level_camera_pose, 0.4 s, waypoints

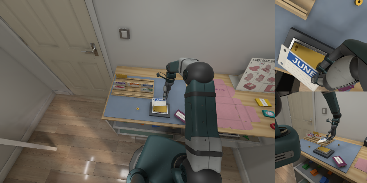R 203 726 400, -25 40 -88, 30 90 32, 0, tips 16 42 124, 20 54 125, 4 51 125. Base. Head 26 57. Camera 875, 0 84 54, 100 0 0
R551681350475540412530590532000t500500500i500500500m500500500 B500500500 E500500

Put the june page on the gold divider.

R556690346469520407529595510000t498518492i499489495m500493496 E499500
